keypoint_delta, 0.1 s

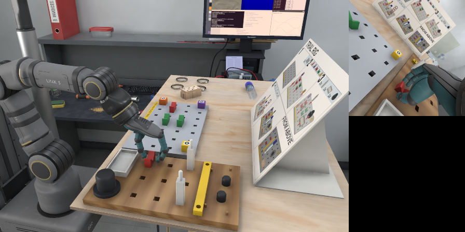R -61 403 590, 0 100 0, 97 0 -22, 26, tips 13 20 104, 18 59 105, 3 58 105. Base. Camera 438, 0 44 90, 100 1 0

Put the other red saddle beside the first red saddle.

R500504500495501500504501498t500500500i500500500m500500500
